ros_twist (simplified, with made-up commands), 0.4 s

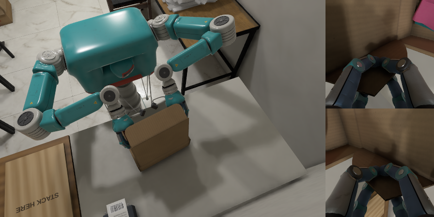R 526 -66 202, 74 2 -67, 48 -72 51, 2, tips 0 -7 122, 7 0 122, 0 9 122, -8 0 122. L 504 167 198, 72 8 -69, -40 -76 -51, 2, tips 0 7 123, 7 0 123, 0 -8 124, -8 0 122. Base. Camera 811 -25 944, -46 16 -88, 39 92 -3

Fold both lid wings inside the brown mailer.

right_twist: {linear: {x: 0.071, y: -0.031, z: -0.072}, angular: {x: 0.13, y: -0.81, z: 0.24}}
right_gripper: {position: 0.000}
right_thumb: {thumb_x: 0.000, thumb_y: 0.000, thumb_z: 0.000}
right_index: {index_x: 0.000, index_y: -0.003, index_z: 0.000}
right_middle: {middle_x: 0.002, middle_y: -0.002, middle_z: 0.000}
right_ring: {ring_x: 0.001, ring_y: -0.003, ring_z: -0.001}
left_twist: {linear: {x: 0.000, y: -0.046, z: -0.073}, angular: {x: 0.03, y: -0.82, z: 0.08}}
left_gripper: {position: 0.000}
left_thumb: {thumb_x: 0.000, thumb_y: 0.000, thumb_z: 0.000}
left_index: {index_x: -0.001, index_y: 0.000, index_z: -0.002}
left_middle: {middle_x: 0.000, middle_y: 0.000, middle_z: 0.000}
left_ring: {ring_x: -0.001, ring_y: 0.000, ring_z: 0.002}
cmd_vel: {linear: {x: 0.000, y: 0.000}, angular: {z: 0.000}}
